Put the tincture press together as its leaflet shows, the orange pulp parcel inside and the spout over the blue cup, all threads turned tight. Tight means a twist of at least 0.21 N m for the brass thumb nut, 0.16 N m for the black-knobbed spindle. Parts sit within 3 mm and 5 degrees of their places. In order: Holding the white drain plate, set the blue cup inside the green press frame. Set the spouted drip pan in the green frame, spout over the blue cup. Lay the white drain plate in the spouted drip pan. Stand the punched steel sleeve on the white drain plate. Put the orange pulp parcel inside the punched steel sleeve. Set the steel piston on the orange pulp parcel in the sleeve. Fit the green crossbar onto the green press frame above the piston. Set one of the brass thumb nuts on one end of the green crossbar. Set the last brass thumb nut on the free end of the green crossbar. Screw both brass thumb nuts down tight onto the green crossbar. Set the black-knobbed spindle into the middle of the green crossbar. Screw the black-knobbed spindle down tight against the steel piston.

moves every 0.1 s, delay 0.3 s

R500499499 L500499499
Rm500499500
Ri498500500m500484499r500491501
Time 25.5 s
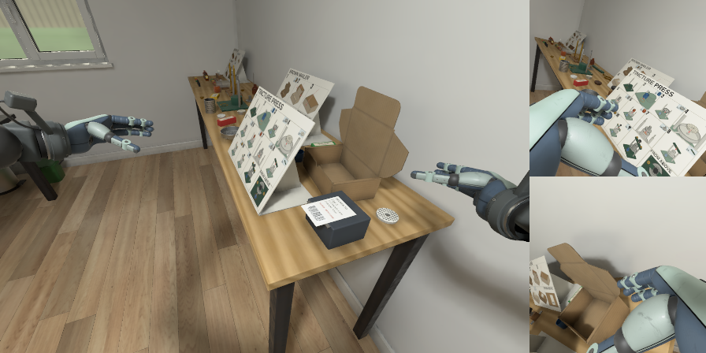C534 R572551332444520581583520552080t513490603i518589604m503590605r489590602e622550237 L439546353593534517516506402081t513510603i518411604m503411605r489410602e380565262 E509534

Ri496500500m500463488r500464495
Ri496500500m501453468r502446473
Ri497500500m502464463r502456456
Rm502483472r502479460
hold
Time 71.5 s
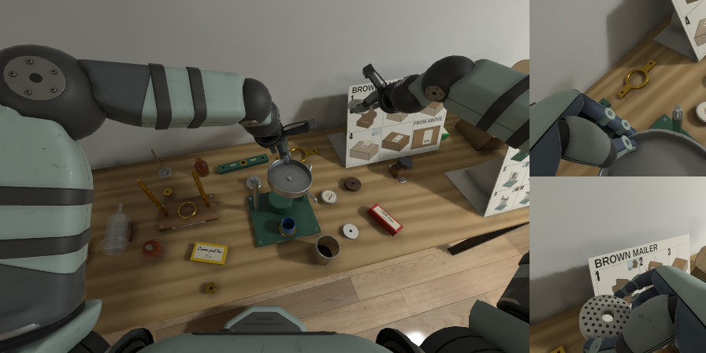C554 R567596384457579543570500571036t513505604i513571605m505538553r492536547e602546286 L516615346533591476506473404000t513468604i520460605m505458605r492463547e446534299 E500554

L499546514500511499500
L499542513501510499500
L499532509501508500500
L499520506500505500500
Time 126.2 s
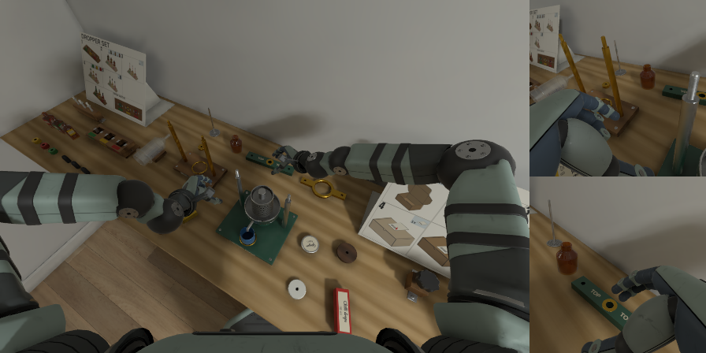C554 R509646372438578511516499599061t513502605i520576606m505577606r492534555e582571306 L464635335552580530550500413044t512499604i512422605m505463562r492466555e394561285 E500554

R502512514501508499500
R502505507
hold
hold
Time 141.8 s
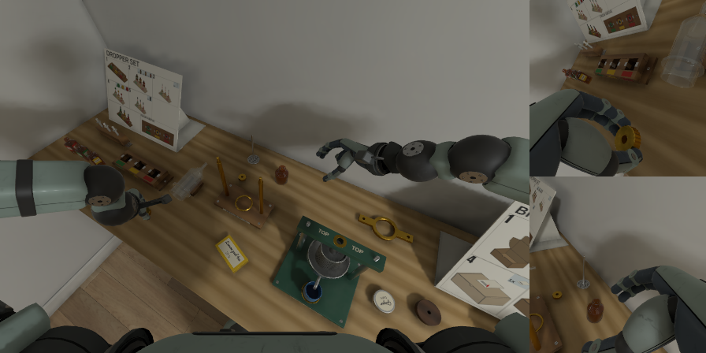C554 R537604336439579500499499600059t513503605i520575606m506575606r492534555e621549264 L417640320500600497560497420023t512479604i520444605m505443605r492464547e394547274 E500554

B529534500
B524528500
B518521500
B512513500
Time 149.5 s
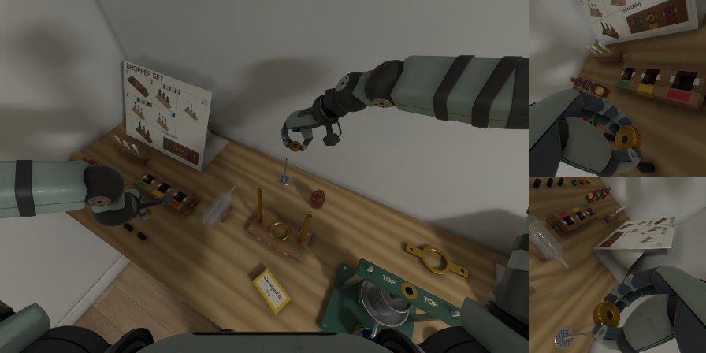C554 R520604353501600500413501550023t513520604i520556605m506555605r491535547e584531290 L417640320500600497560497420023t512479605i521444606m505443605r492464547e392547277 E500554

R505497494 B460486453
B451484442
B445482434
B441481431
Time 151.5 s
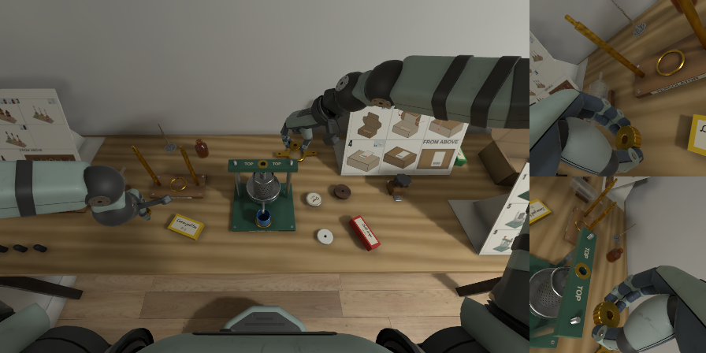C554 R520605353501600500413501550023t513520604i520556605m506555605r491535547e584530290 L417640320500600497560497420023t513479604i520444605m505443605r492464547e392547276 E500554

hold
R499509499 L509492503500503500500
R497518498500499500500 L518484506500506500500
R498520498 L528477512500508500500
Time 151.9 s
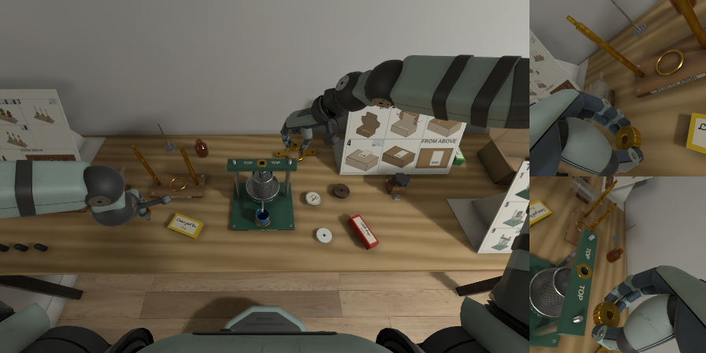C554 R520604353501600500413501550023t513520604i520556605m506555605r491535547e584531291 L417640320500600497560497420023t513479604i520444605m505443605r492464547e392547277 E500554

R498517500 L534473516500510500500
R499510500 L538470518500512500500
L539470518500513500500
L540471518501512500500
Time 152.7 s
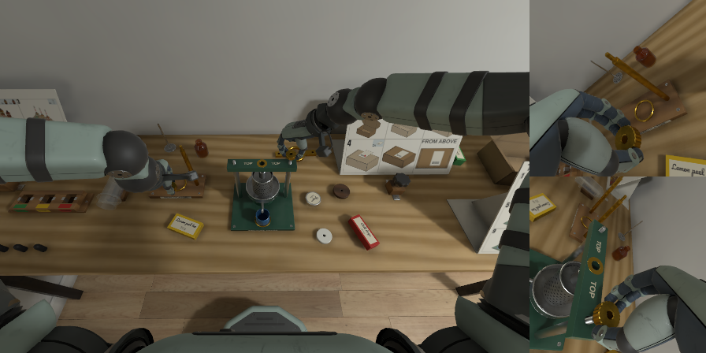C554 R518613354501600500413501549023t513520604i520556605m506555605r491535547e582534294 L440622332499600497537497407023t513479604i520444605m505443605r492464547e406534282 E500554

Ri499494498m499495499r500501500 L546495522500512499500
L543497520501511499500
R500499498 L539498518501511500500t500489497i500505499
L530499514500508500500e520508513
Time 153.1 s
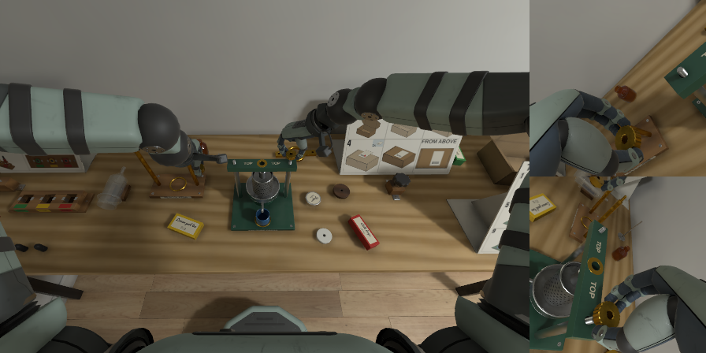C554 R518613354501600500413501549023t513520604i520556605m506555605r491535547e582534294 L459615342498600497519497402023t513479604i520444605m505443605r492464547e417531289 E500554

L520499509500505499500
L509500504
L502499500501501500500
hold
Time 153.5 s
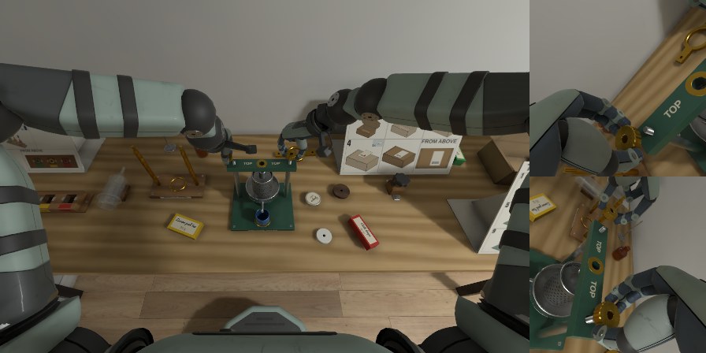C554 R518613353501600500413501549023t513520604i520556605m505555606r491536547e582534294 L476615351498600497504497400023t512479604i520444605m505443605r492464547e428532295 E500554

hold
hold
hold
hold
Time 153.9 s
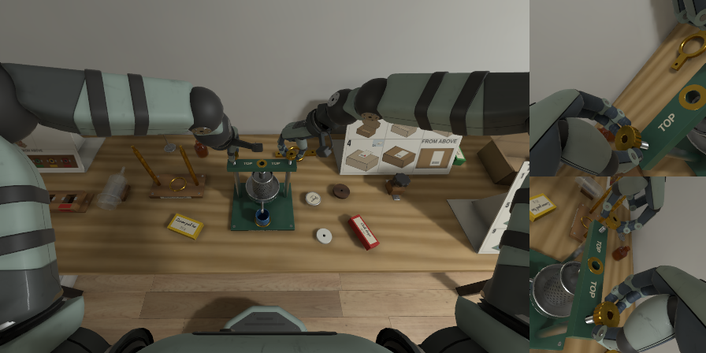C554 R518613353501600500413501549023t513520604i520556605m505555606r491536547e582534294 L478615352498600497501497400023t512479604i520444605m505443605r492464547e430533296 E500554

R499499499
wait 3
R500504498502500500500 L500503498501500500500
R500507497504500500500 L500508498502500500500
R500508498 L500509499
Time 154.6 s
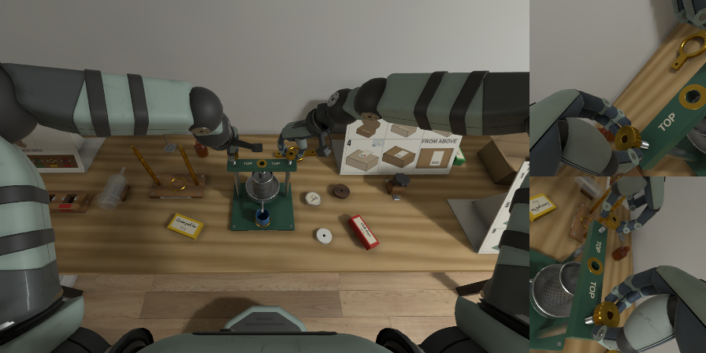C554 R518613354501600500413501549023t513520604i520556605m505555606r491536547e582534294 L478615352498600498501498400023t512479604i520444605m505443605r492464547e430533296 E500554

R500507499 L499507499
R499506499 L499506499
R499505499 L499505499
hold
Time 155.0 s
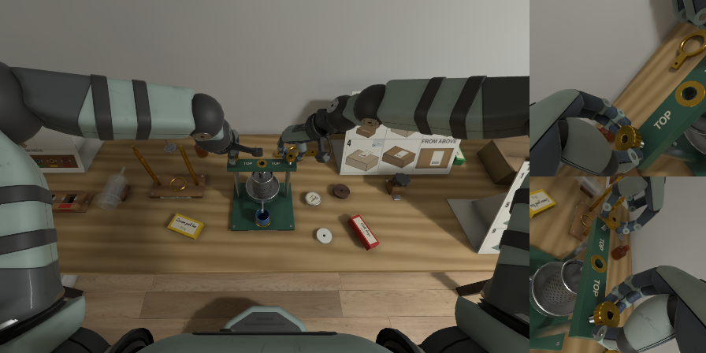C554 R518616353501600503413500549023t513520604i520556605m505555606r491536547e582535294 L478618352498600499501499400023t512479604i520444605m505443605r492464547e430534297 E500554

L500501499
hold
hold
R500500499500517500500t501515497i499493499m500494498 L500500499500520500500t502485496i499506498m500507497
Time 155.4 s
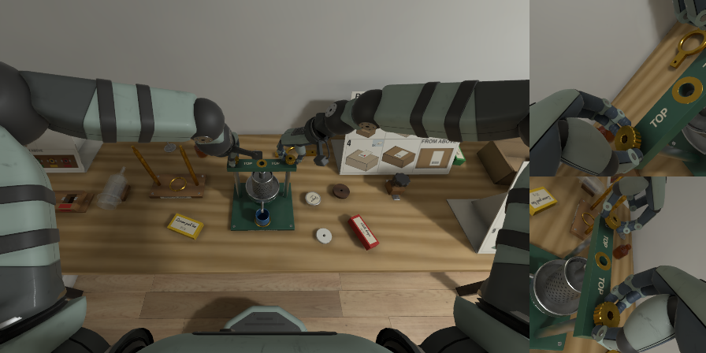C554 R518618354501600503413499549023t513520604i520556605m505555606r491536547e582536295 L478620352498600499501499400023t512480604i520445605m505443605r492464547e430535298 E500554

R500499499500535501500t502524493i498488497m500490496 L500499499499540500500t503476492i498511496m499512495r500500501
R500499499500542501500t503528489i498485495m500487494 L499499499500548499500t504470489i498513496m499514494
R499499499499542501500t503525491i498486495m500488495e480492503 L499499499500549498500t504468487i498514495m499515493
R500499499499541501500t503522493i498487496m499488496 L499499500500548499500t503468487i498515495
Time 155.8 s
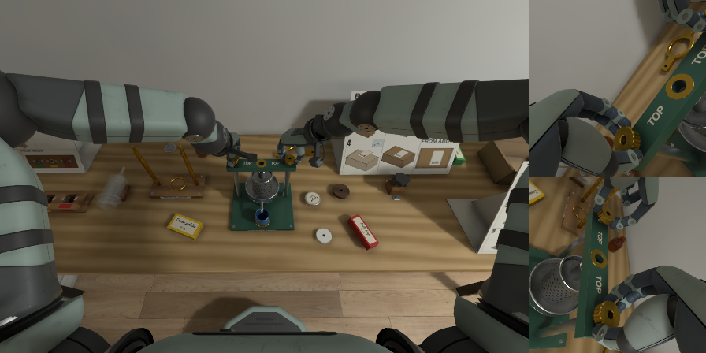C554 R518618354501600503422499563022t513521604i520556605m505555606r491536547e581536295 L478620352498600499482499402022t512480604i520445605m505444605r492464547e426535297 E500554

R500499499500541501500t504519495i498489497m499490497 L500499500500548499500t502471488i498515495m500514494r500499499
R500499499500542500500t504515496i498492498m499492497 L500499500501548499500t500475491i498512496m501512495e505511509
R500499499500542500500t504511498i499493499m500494498 L500499500501548500500t499478493i498511497m501510496
R500499499500542500500t503509498i499494498m500495498 L501499500500548500500t498481494i498509497m501509497
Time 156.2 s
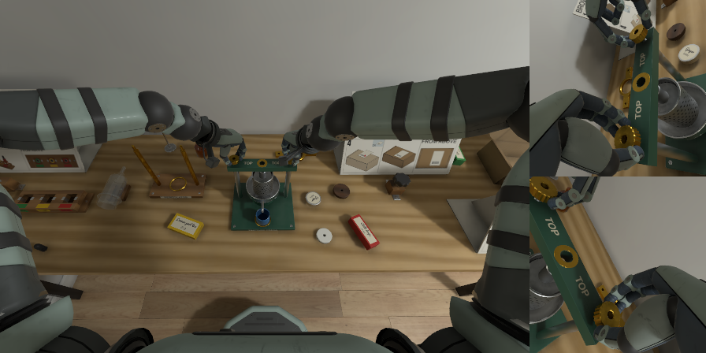C554 R519618354500600501474499597021t511521604i521555605m505555606r491536547e575532295 L479620352499600499421498438021t515478604i520445605m504445604r492464547e413541293 E500554

R500500499500542500500t502507499i499495499m500496499 L501499499500548500500t498484496i499508498m500508498
R500500499500542500500t502506499i499496499m500497499r500499501e449510502 L501499499500549500500t497486496i499507498m500507498
R500500499500539500500t502504499i499498499m500498499e450509497 L501499499500545500500t498490498i499505499m500505498
R500499499500525500500t501502500i500499500m500499500 L501499499500529500500t500497499i499502499m500502499
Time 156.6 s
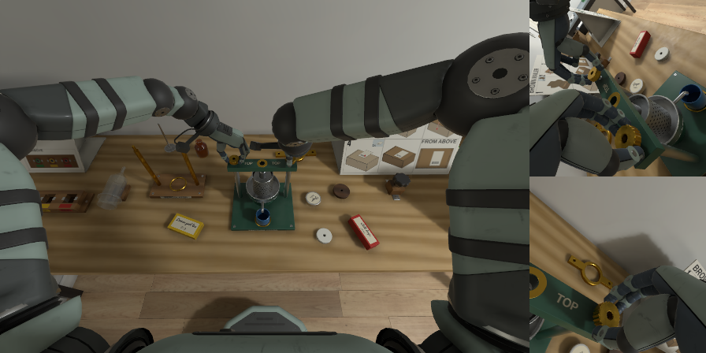C554 R519618354500600501535499594023t512520605i521555606m505555606r491536547e555530298 L479620352500600500400500506022t514479604i520445605m505444605r492463547e419543298 E500554

R500499499500506500500t500501500i501500500m500501500r500501499 L501499499500508500500t501500500i499500500m500500499
R500500499500479500500t501500500i500501500r500501499 L501499499500479501500t501500500i500499500
R500500499500457500500t501500500i500501500m500501500 L501499499500456501500t500501500m500499500
R501499498500448500500t500499500i500502500m500501500 L500499499500447500500i500499500
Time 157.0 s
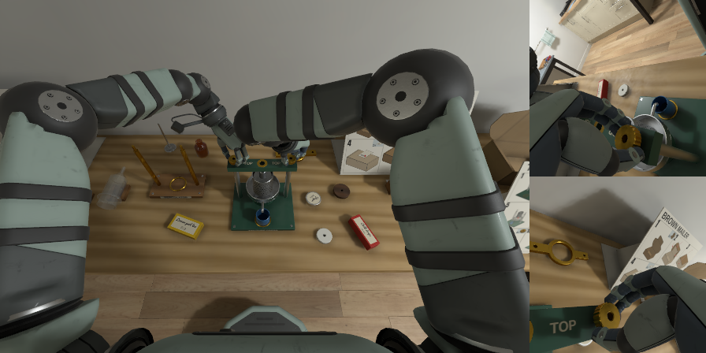C554 R519618353500600501572499569025t512518605i520556606m505556606r491535548e537533297 L479620352501600500417501555024t514480604i520444605m505443605r492463547e435546304 E500554

R501499498500446501500t500497500i500503500m500503500 L501499499500445500500t500503500i500498500m500497500e459501483
R501500499499445501500t500495500i500507500m500508500r500499502 L501499500500445500500t499506500i499493500m500493500r500501502
R501500499500445500500t500493500i500509500m500510499r500498505 L501499500500445500500t499508500i500491500m500490500r500502505
R501499499500445500500t500493500i499509500m500509499r500498505 L501499500500445500500t499507500i500491500r500502506
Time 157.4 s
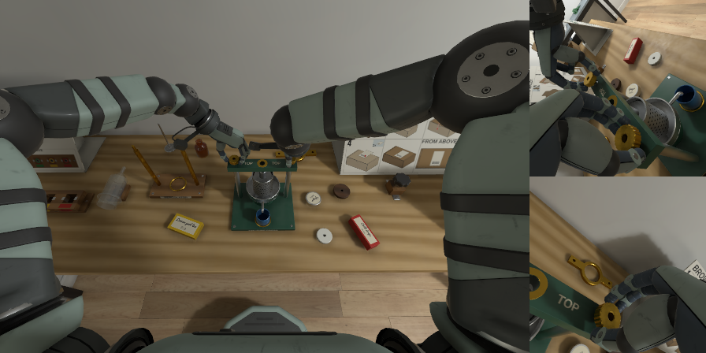C554 R519618353501600501518499598027t512517605i521557606m505557606r491536547e551527295 L479620352500600499400500495027t514481605i521442606m506442605r492463547e421543299 E500554

R501499499500445501500t500502500i499500500m500499500r500498505 L501499500500445500500t499499500i500501500m500501500r500502506
R501499500500444501500m500497500r500499504 L501499500501445500500r500501504e530488509
R501500500500445500500 L500500500500445501500
R501500499500445500500 L500499500500445500500
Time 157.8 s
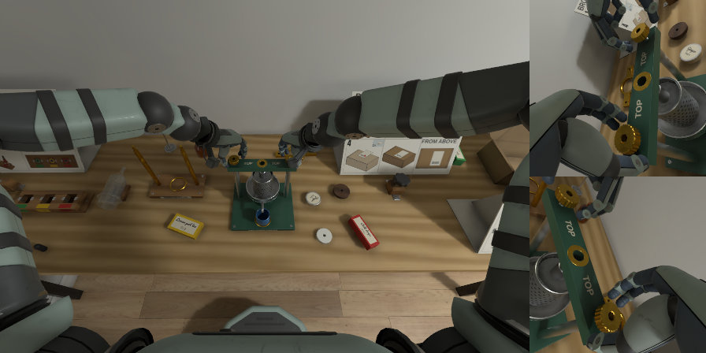C554 R518618353501600501441500581044t512510605i520567606m505567605r492534552e573528293 L478620352499600498436498423044t513489605i520433606m506432605r492466552e413541293 E500554

R500500499500445500500 L500499500501445500500r500500501
R500500498500445500500r500500501 L500500499500445501500e572497508
R499499497500449500500t500502500i500497500m500498500 L500500498500448501500t500499500i500504500m500502500e574496500
R500499497500468500500t500506500i500494500m500494500 L500498498501466500500t500495500i500507500m500505500e551496495
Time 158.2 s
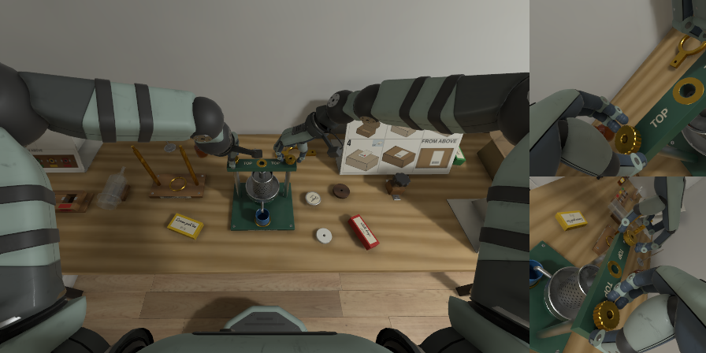C554 R518618354500600501401500510036t512515605i520563606m505564606r492533555e576535297 L478619352500600499512499401036t513485605i520437606m506437605r492466555e430535297 E500554

R500499497500488500500i500494500 L500498498501487500500
Rt500506500i500499500m500494500 Lt500495500i500505500m500505500e509499498
Rt500505499i500496499m500498499 Lt500495500m500505500
R499499499499500500500t502517495i499490497m500492497r500500498 L499500499500499500500t500494499i499505499m500503499e506498498
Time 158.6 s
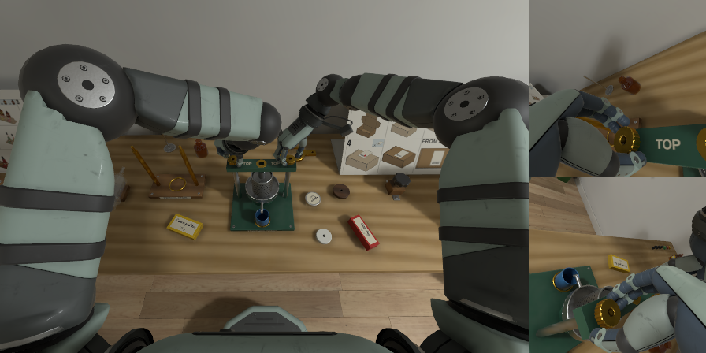C554 R518618353499600502412500453030t512518605i520561606m505560606r492533556e565543303 L478619352499600499567500425029t513483605i520442606m505440605r492466555e456533298 E500554

R500500499499503500500t503530488i498484495m500487494 L500500499500503500500t501480493i498513496m499509496r500500498e505495496
R499499499500522500500t503530487i498484495m500486494r500500497 L500500499499523500500t503470488i497517494m499513494e486487493
R499499498501543500500t502522492i498487497m500490496 L499500499499543500500t502478492i498512496m500510496r500500497
R498499498501553499500t502520492i498487496r500500498 L498499498500553499500t502478493i499512496m500510497
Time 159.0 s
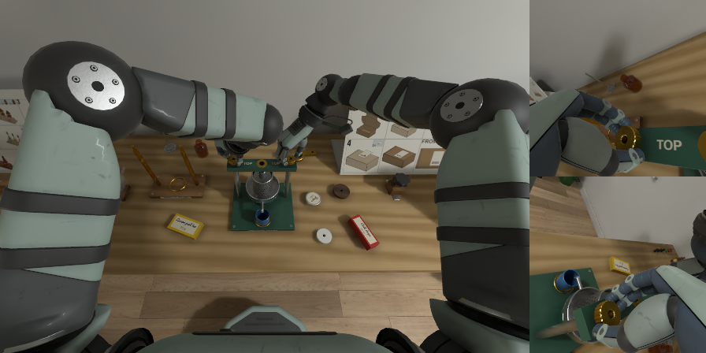C554 R518618353499600501412500452022t513522604i520558605m505557605r492534555e565544304 L478619352499600499567500426024t513480605i520444606m506442605r492466555e459532297 E500554

R498499499500555499500r500500498 L498499499500555499500t501477492i499513496m500511496r500500498
R499499500500555500500t504521492i498488496r500500498e516486485 L499499499500555499500r500500498
R499499500500555500500t504523491r500500498 L499499499500555499500t500478493m500510497r500500498
R500499500500555500500 L499499500501555499500t500482495i498510497m500508498r500500498
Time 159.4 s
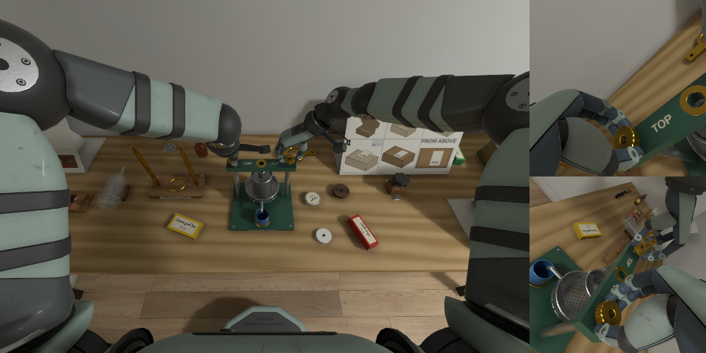C554 R518618353500600501401500513021t511523604i520557605m505557605r492534552e574537299 L478620352499600498510499401021t514478604i520445605m505443605r492466552e445526293 E500554

R500499500501554500500t504523492r500501498 L499499500501555499500t499485496i498509498m500507498r500500498
R500499500501554500500 L499499500500555499500t499488497i498507498m500505498r500500498
R500499501500555500500t503516496i498492498m500494498r500501498 L500500500500555500500t499490498i499506499m500504499r500499498
R500499501500555500500t504518494i498491497m500493497 L500500500500555500500t499492498i499505498m500503499
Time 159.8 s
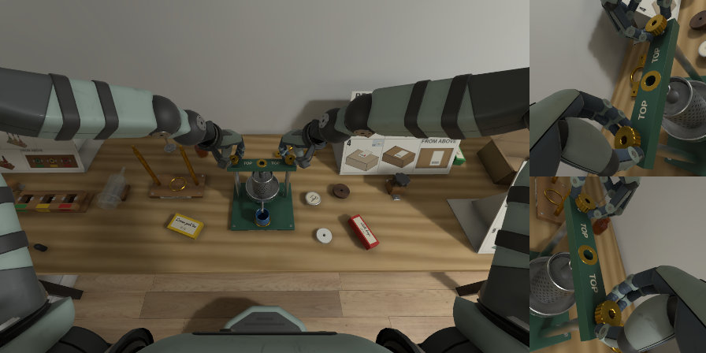C554 R519618353500600500443500582021t512523604i520557605m505557605r492534550e577530294 L478620352499600499434499425022t514479604i521446606m505443605r492466550e424529291 E500554

R501499501501555500500t504521493i498490497m500492497r500501499e442509508 L500499500500555500500t498492498m500502499
R501499501501556500500t504524491i498488496m499491496r500501499 L500499500500555500500r499499500
R501498500500552500500t503519494i499491498m500493498 L500499500500552500500t499493498i499505499r500499500
R501498500500534500500t501507498i500497499m500498499 L501499500500533500500t500498500i500502500m500501500
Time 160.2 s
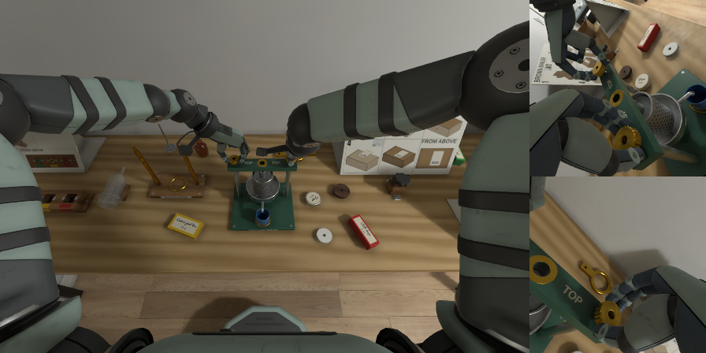C554 R519618354500600500520500598022t512522604i520557605m505557605r492535548e556526295 L479620352500600500400500497023t514480605i520445606m505443605r492465548e424536296 E500554

R501498500500510500500t500499500i500501500m501501500r500499501 L501499500500509501500t500501500i500501500m500501500r501501500
R501499500500480500500 L501499499500480501500t499502500i500501500m500500501r500501500
R501499500500457501500t501500500i500502500m500501500 L501499499499456501500i499500500m500499500
R501499498500448501500t501501500i500502500m500501500 L501499499499446500500t500502500i499499500e467481481
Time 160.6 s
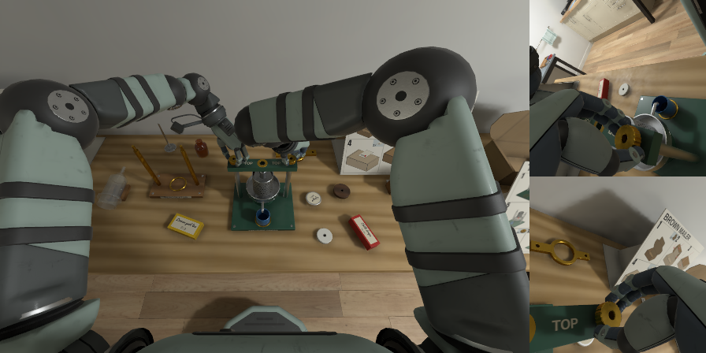C554 R519618353500600500572499570023t511521604i520556605m505557605r492536547e537533296 L479620352501600500416501554024t515479604i521443606m505442605r492465548e436545303 E500554

R502500498499446500500t500499500i500504500m500503500e560493497 L501499500500445500500t500503500i499498499m500497499
R502500499499445500500t500494499i500507500m500507500r500500502 L501500500500445501500t500506500i500492499m500494500r500500502
R501500500500445501500t500490500i500510500m500511500r500499504 L502500501500445501500t499508500i500487499m500491500r500501505
R501500499500445501500t500492500m500508500r500499505 L501499500500445500500t499507500e502487492
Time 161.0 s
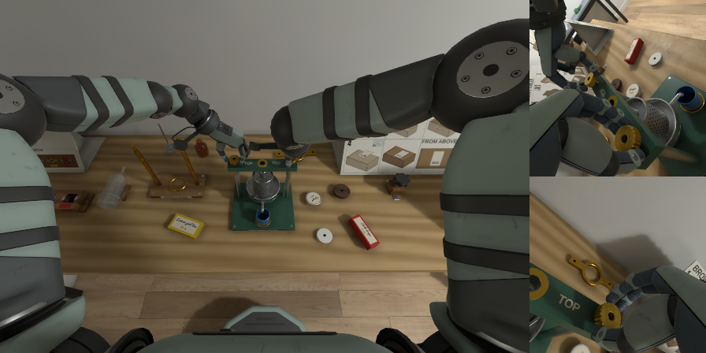C554 R519618353501600501518499598027t513519604i520559605m505559605r492535548e551527295 L479620352500600499400500494028t514482604i520442606m505441606r492465548e427538298 E500554

R501500499500445501500t500501500i500498500m500499500r500499505 L500499499501446500500t499498500i500501500m500501500r500500505
R500499499500445501500t500504500 L500499499501446501500
R500499499500444501500r500500502 L500499500500445500500i500506500
R501500499500445500500 L500499501500445500500t500498500r500500501
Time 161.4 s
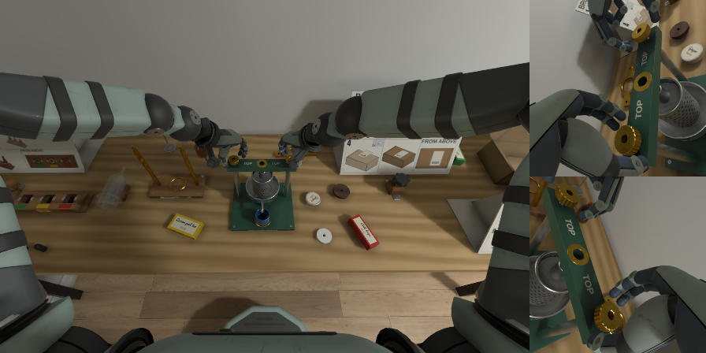C554 R518618353501600501441500580045t512511604i520568605m505568605r492534552e574529293 L478620352499600498437498423045t513489604i520430605m505432606r492466552e421531291 E500554

R501500499500445500500 L500499501500445500500
R499499499500445500500 L500500500501445501500r500500501
R499499498500449500500m500499500 L500500498500448501500t500499500i500502500m500502500
R499500497500468500500t500504500i500496500m500496500 L500499498500467500500t500496500i500505500m500505500
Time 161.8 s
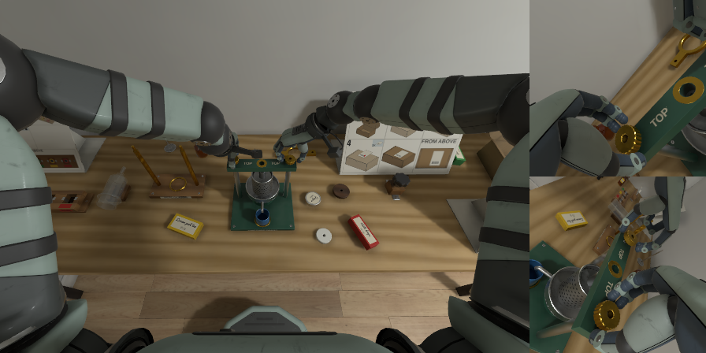C554 R518618354500600501401500510036t513515604i520563605m505564605r492533555e576536297 L478620352499600499513499401035t513485604i520437605m505437605r492466555e439525293 E500554

R499499497500488500500 L499500498500487500500t500495500m500505500
Rt500504500m500496500 Lt500495500i500505500m500505500
Rt500504500i500496500m500496500 L499499497t500499500i499500500m500501500
Rm500496500 Lt501488497i499505499m500505498r500500499
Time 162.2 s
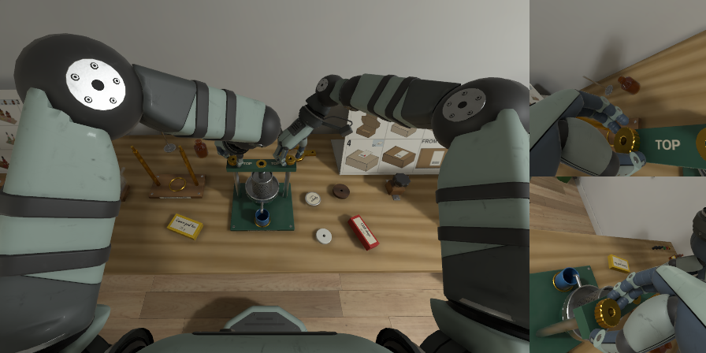C554 R518619353499600502412500452032t513517604i520561605m505561605r492533555e565544303 L478620352499600499566500425030t513483605i520440605m505440605r492466555e460530294 E500554

Rt500499500i500496500 Lt502474490i498512496m500512494r500500497
Rt501515496i499494499m500494498r500500499 Lt502473490i499514496m499513494
Rt503531488i498486496m499487494r500500498 Lt503474490
R500500499500513500500t505542478i497480492m499481490 L499499500500513499500t504469486i498516495m499515494r500500498e486498501
R499500500500534500500t505539479r500500498 L499500500500534499500t504468486r500500498
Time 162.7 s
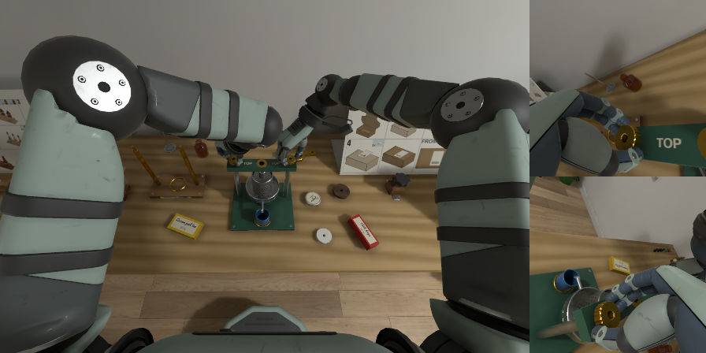C554 R518618353499600502412500452025t513519604i520557605m505557605r492533555e565544304 L478620352499600499567500426022t513478604i519443605m505443604r492466554e461530295 E500554

R498500500500549499500t505539479i497478491m499479490r500500498 L499500500501550499500t505464483i497519494m500518493r500500498
R498500500500555500500t504537481i498479492m499479491r500500498e528483482 L499500500500555500500t504465483i498519493r500500498
R498500501500556500500t503534484i498481493m501482493r500500498 L499500500500555500500t503471488i499516495m501514495r500500498
R498500501500555500500t502530487i498485495m505488495r500500498 L500500500500555499500t500478492i499513496m502511496r500500498
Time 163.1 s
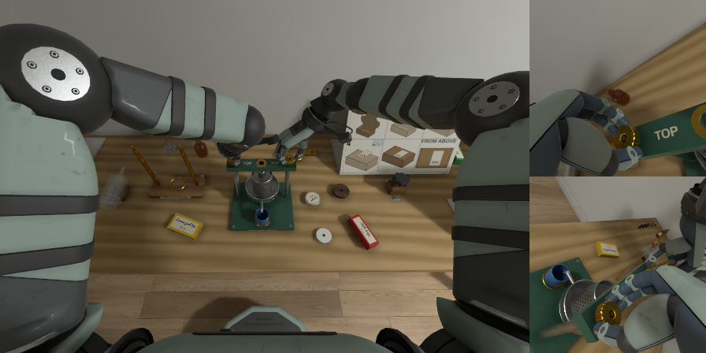C554 R518618353500600501401500483021t513523604i520556605m505557604r492534553e569541302 L478620352499600498540499408021t513477604i519443605m504444604r492466551e454528295 E500554

R498500500500554500500t502524491i497488496m503492497r500500498 L500500500500555499500t499482494i499510497m502508497r500499498e451516498
R499500500500554500500t501517495i497492498m502494498r500501498 L500500500500555499500t499484495i498508498m502507498
R499500500500555500500t501512497i498494499m501496499r500501498e467488502 L501500500500555499500t498490498i499505499m501504499r500499498
R499500500500555500500t501509498i498496499m501497499r500501498 L501500499501556500500m501504499
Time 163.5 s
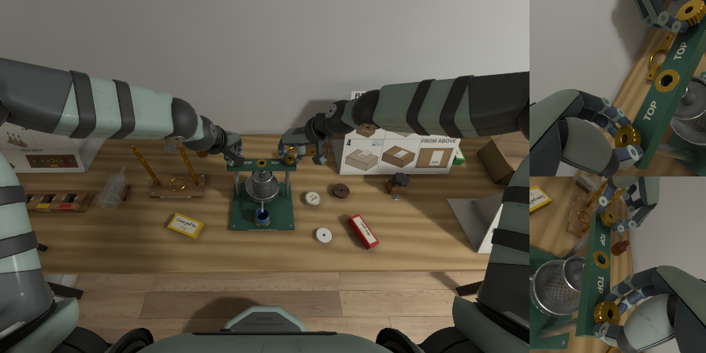C554 R518618354500600501421500562020t512522604i521556605m504555604r492534550e578533295 L478620352499600499459498409021t514478604i520444605m504445605r492466549e430527292 E500554

R500500500500555500500t502508498i498497499m501498499 L501500499501556500500t498488497r500499499
R500500500501555499500t503511498i498496499r500501499 L500500499500555500500t499486496m501505498
R500500500501555499500t504515496i498494498m500495498 L500500499500555500500t499485496i499507498
R500500500500556500500t505524492i498490497m500492497r500501500 L501500499500555500500t499483495i498509498m500508497
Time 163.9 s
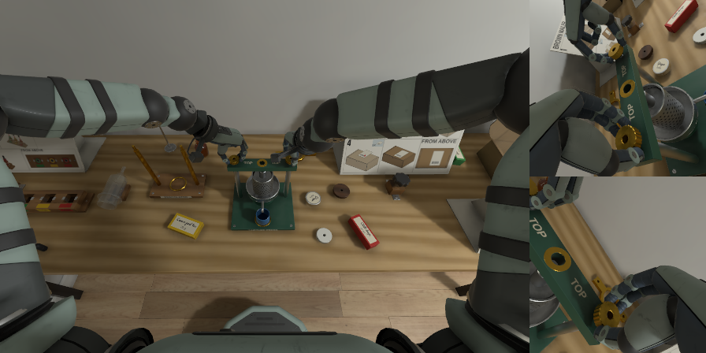C554 R519618354500600500491500600022t510521604i521556605m505556605r492535548e566527294 L479620352499600500405499468023t513479605i520444605m505444605r492465547e421534294 E500554

R500500499500544500500t503512497i499495499m500496499 L501500499500543500500t499492498i499505499m500504499
R499500499500523500500t501500500i500501500m500501500r500499500 L501500499500522500500t500501500i500501500m500501500
R500500499500495500500t501499500r500499500 L501500498500494501500i500500499m499500500
R500500499500467500500t501499500i500502500m500501500e530488499 L501500498500466501500t499502500i500499500m500499500
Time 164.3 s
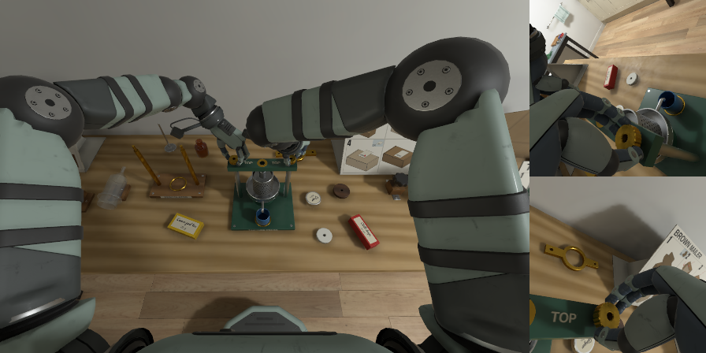C554 R519618354500600500565500576022t510520604i520555605m505555604r492536547e542531297 L479620352500600500412500547022t513478604i521443605m505444605r492464547e433543302 E500554

R500500499500450500500t501500500i500502500m500501500 L501500499500449500500t500501500
R500500498500446500500t500499500i500502500m500502500 L501499498500445500500t500501500i499499500m500499500e467483481
R501500498500445500500t500496500i500505500m500505500 L501498498500445500500t500505500i499496500m500495500
R501500498499445501500t501493500i500508500m500509500r500499504 L501499499500445500500t500508500i499492500m500490499r500501504
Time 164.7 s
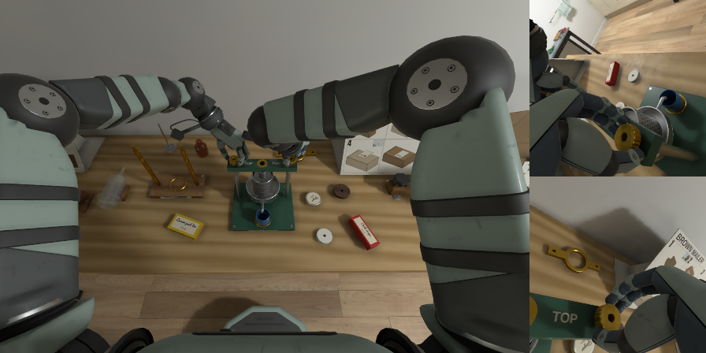C554 R518618354500600500547500588026t511517604i520557605m505557604r492535547e543530296 L479620352500600500403500526026t513480604i521441605m505442606r492464547e432542301 E500554

R501499499500445501500t502493500i500509501m500510501 L501499500500445500500t500509500i500491500m500490499r500502505
R501500499500444500500i500507500r500500506 L501499500500445500500m500494500r500502506
R501500499500444500500t501504500i500498500m500498500r500500505 L501499500500445501500t500497500i500503500m500503500r500501505
R501499499500445501500 L500500500500446501500
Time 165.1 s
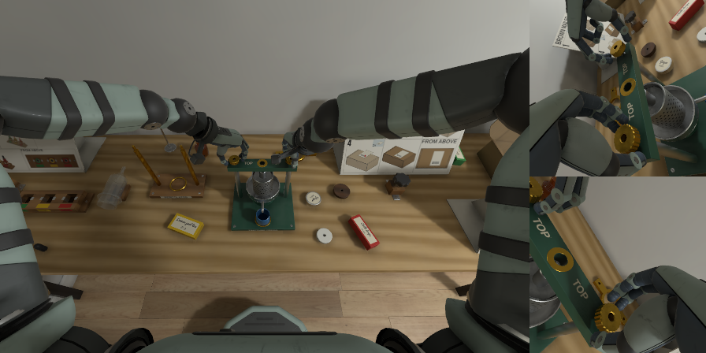C554 R518618354500600500469500595038t511513604i520563605m505563605r492534549e566527294 L478620352499600499416499446038t513486604i520436606m505435605r492465549e421534293 E500554

R501500499500445501500m500496500 L500499500501445500500m500505500r500500502e551492508
R500500499500444500500 L500499500501445500500
R499500499500445500500 L500500500500445500500r500500501
R499500498500445500500 L500500500500444500500t499500500
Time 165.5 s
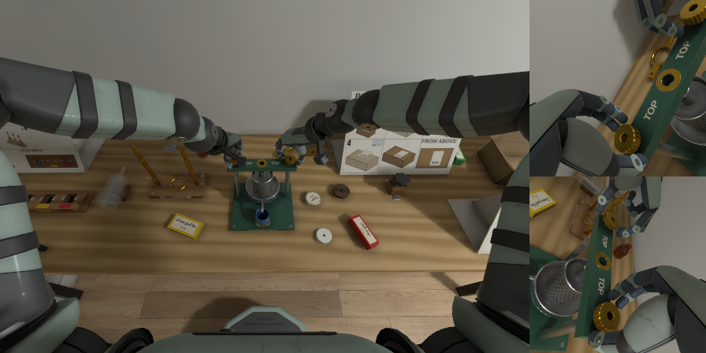C554 R518618354500600501409500541037t512514604i520564605m505564605r492534555e578533295 L478620352499600498482498402037t513486604i520436606m505435605r492466554e430527292 E500554

R499499498500457500500t500503500i500497500m500497500 L500499498500456500500t499498500i500504500m500503500
R499499497500479500500t500504500i500495500m500495500 L500500497500478500500t499496500i500506500m500505500
Rt500504500m500495500 Lt500495500i500506500m500505500
R499498497500499499500t500504500i500495500m500495500 L499499498500499500500t500496500i500505500m500505500
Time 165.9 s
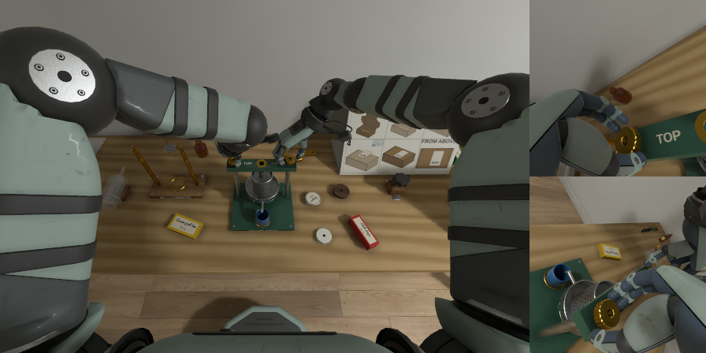C554 R518619353499600502408500461035t512516604i520563605m505563605r492534555e569542302 L478620352500600499558499419035t513484604i520437606m505437605r492466555e454528295 E500554

Rt500504500i500496500m500496500 Lt500496500
Rt501507499m500497499 Lt501490498i499506498m500505498r500500499
R500500499500512500500t502524492i499489497m500490496r500500498 L499500499500512500500t502476492i498513496m500511495r500500498
R500500499500534500500t505537482i498481493m499483491 L499500499500534500500t504466485i498518493m500516492
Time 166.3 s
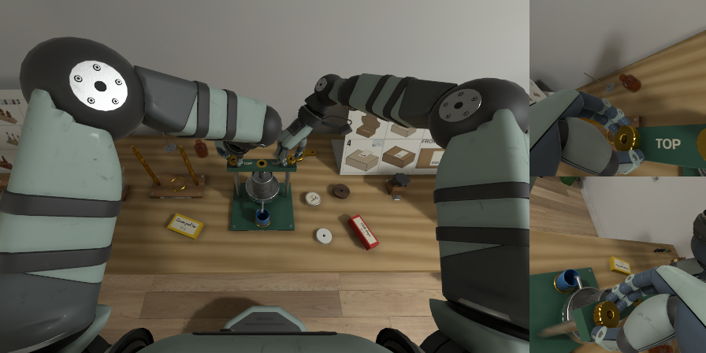C554 R518618353500600502413501451026t512519605i520558605m505558605r492534555e565544304 L478620352500600499567499426025t513481605i520443606m505442606r492466555e460531296 E500554

R499499498500550500500t505536482i497481492m499483491r500500497e532482483 L499499498500549500500m500515493r500500497
R498499498500555500500t505534484i497479492m500481492 L499499498500554500500t503466484i497518493m499516493
R498499499500554500500t505532486i497481493m501484493r500500498 L499499499500555499500t503470487i496516494m499515494r500500498e438503495
R498499499500555500500t505529488i497483495m500485495r500500498 L499499499500556499500t502475491i497513496m499512496r500500498
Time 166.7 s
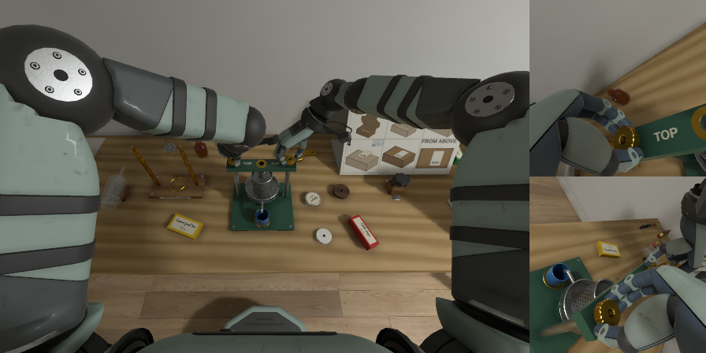C554 R518619353500600501402500483020t512523604i521557605m504556604r492534553e569541302 L478620352499600498540499408021t513478604i521446605m506444604r492466554e454528295 E500554

R498499498500555500500t506524491i497488496m498488496r500500498 L499499500501555499500t501480493i499511497m500510497r500500498
R499499499501555500500t506518495i497491498m498492498r500500498 L499499500501555499500t500484495i499509497m500508497r500500498
R499500499500554500500t506513497i499493498m499494498r500501498e468488502 L499499500500555499500t499488497i499507498m500506498r500500498
R499500499500554500500t504510498i499495499m500496499r500501498 L500499500500556499500t499491498i499505499m500504499r500499498
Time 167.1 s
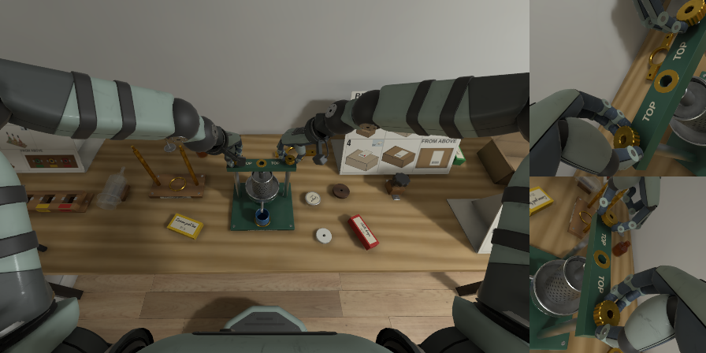C554 R518618354500600500421500561021t510522604i520556605m506556605r492534551e579533295 L478620352498600498460498408021t514478604i520445605m505444605r492466551e430527292 E500554

R499500500500555500500t503508498i499496499m500497499r500501498 L500499500500556499500t499491498
R499500500500555499500t503507498r500501499 L499499500500556499500r500499499
R499500500501556499500t503511498i499495499 L500499500500556500500t499487497i499507498m500505498r500499499
R499500500501556500500t503516496i499493498m500495498 L500499500500555500500t499484496i499509498m500507498
